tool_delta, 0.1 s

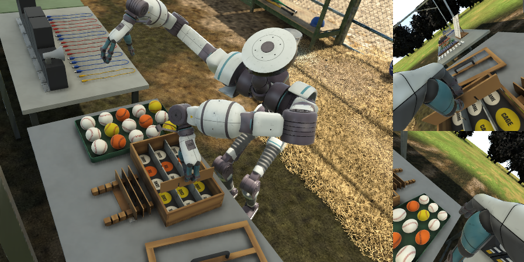R -288 827 1487, 0 100 -1, -76 -1 -65, 119, tips 21 -14 152, 30 130 154, 6 130 155. L 79 1012 905, 7 99 -10, -46 12 88, 0, tips 21 -48 153, 33 -67 154, 9 -67 154. Base. Camera 1170, 7 65 76, 99 -11 0

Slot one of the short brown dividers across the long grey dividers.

R500500500t500500500i500500500m500500500 L499501509497499500500t501486496i499507497m500506497
